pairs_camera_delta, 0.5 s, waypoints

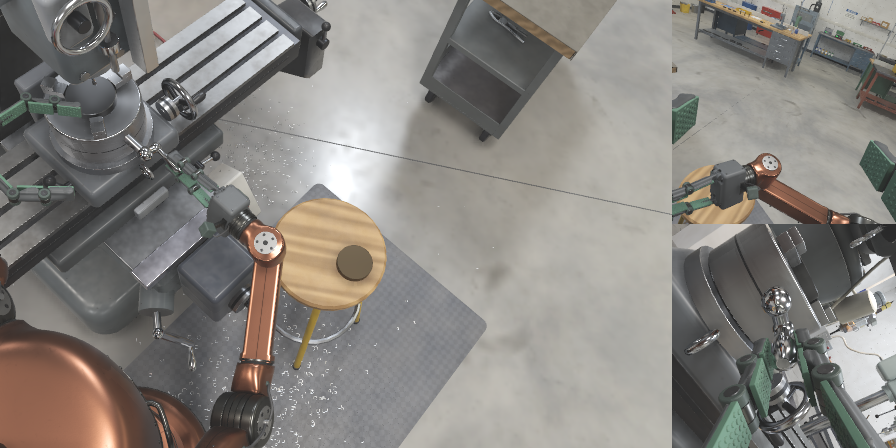R -340 -126 1292, -74 -65 15, 31 -54 -78, 22. L -390 -111 915, 95 3 31, 11 89 -43, 138. Camera 2225, 16 -39 -91

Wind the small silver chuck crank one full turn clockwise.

R: position x=-15 y=+22 z=+11 rotation rx=-40.4 ry=-35.8 rz=+8.1 grip=-6 | L: position x=+0 y=+0 z=+0 rotation rx=+0.0 ry=-0.1 rz=+0.0
